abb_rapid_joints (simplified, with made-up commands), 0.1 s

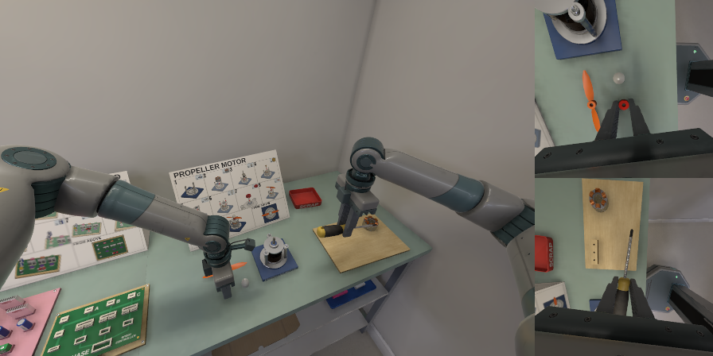R joints 66 58 -59 116 82 -104 -36, 528 -344 168, 0 0 -100, -100 -1 0, 26. L joints 96 14 -126 110 -97 56 17, 496 37 14, 0 0 -100, -99 -17 0, 23. Torso joints 775. Base. Camera 142 -20 668, 80 -17 -57, -20 -98 0
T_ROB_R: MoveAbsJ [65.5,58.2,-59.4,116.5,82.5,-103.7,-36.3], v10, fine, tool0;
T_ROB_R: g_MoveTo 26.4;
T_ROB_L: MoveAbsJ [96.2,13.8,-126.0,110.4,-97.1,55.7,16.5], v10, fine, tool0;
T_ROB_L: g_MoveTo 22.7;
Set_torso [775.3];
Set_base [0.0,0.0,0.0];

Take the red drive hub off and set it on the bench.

T_ROB_R: MoveAbsJ [65.6,58.1,-59.4,116.5,82.5,-103.8,-36.3], v10, fine, tool0;
T_ROB_R: g_MoveTo 16.9;
T_ROB_L: MoveAbsJ [96.1,13.8,-126.0,110.3,-97.1,55.7,16.4], v10, fine, tool0;
T_ROB_L: g_MoveTo 41.7;
Set_base [0.0,-0.1,0.0];
